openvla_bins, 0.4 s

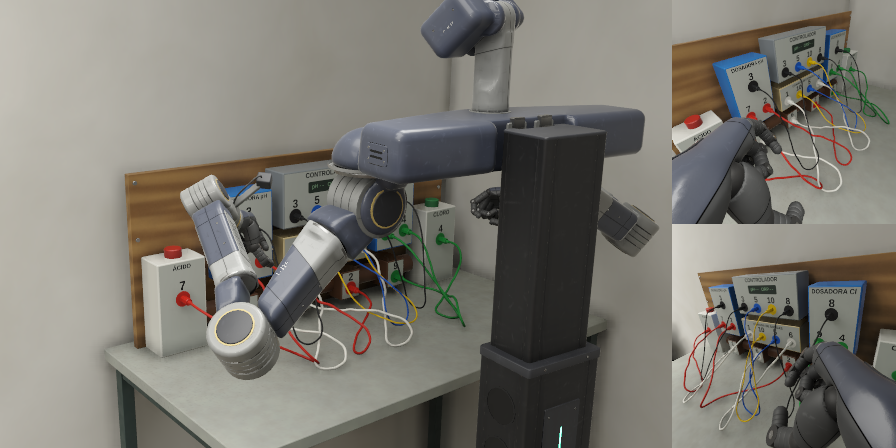R 359 -4 1974, -58 77 -27, -76 -38 52, 13, tips 17 27 106, 17 67 107, 6 43 74, -10 40 66, -22 39 60. L -133 63 1588, 49 76 43, 20 38 -90, 40, tips 15 -9 115, 15 -84 116, 6 -44 74, -10 -40 66, -21 -39 59. Base. Camera 769, 1 -97 -26

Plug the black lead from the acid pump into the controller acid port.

128 128 128 128 128 128 35 128 128 128 128 128 128 128 128 128 128 128 128 128 128 128 128 128 127 129 128 128 105 128 128 128 128 128 128 128 128 128 128 128 128 128 128 128 128 128 128
